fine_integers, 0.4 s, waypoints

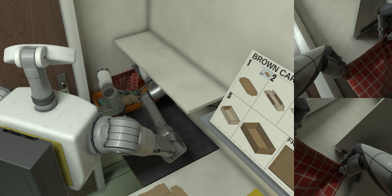R 772 -2 233, 64 66 -40, 28 28 92, 0, tips 17 41 135, 26 54 136, 6 52 136, -11 51 131. L 628 122 221, 58 51 -63, -47 -42 -78, 0, tips 17 -42 135, 25 -53 135, 7 -53 136, -11 -51 132. Base. Camera -462 -523 1108, 72 27 -64, 34 -94 -1
77210,-154,23276,8772,21592,14198,0,1679,4054,13529,2581,5388,13567,642,5212,13581,-1129,5134,13108,62755,12237,22069,-20887,9422,-4514,0,1708,-4209,13489,2488,-5335,13546,730,-5272,13646,-1135,-5150,13163,0,0,0

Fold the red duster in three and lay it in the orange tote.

77152,-123,24012,8578,21115,14697,0,1865,5877,12894,2250,4292,13117,568,4623,13262,-1129,5102,13081,62718,12175,22246,-20761,9384,-4517,0,1897,-5850,12901,2271,-4481,13225,630,-4691,13342,-1136,-5144,13164,0,1,0
